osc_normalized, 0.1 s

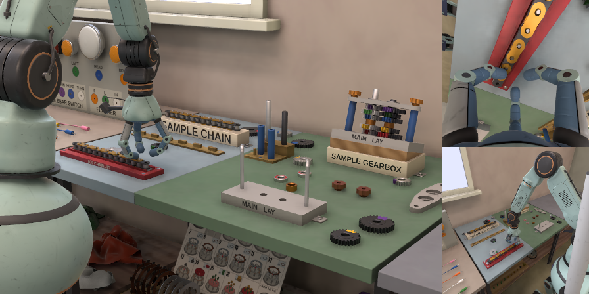R 365 118 36, 0 0 -100, 100 -2 0, 32, tips 0 -25 136, 21 11 132, -20 11 133. Base. Camera -635 -969 480, 73 62 -28, 64 -77 -1

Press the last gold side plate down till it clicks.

[0.000, 0.000, 0.000, 0.000, 0.000, 0.000, 0.54, 0.000, 0.000, 0.000, 0.000, 0.000, 0.000, 0.000, 0.000, 0.000, 0.000, 0.000, 0.000]
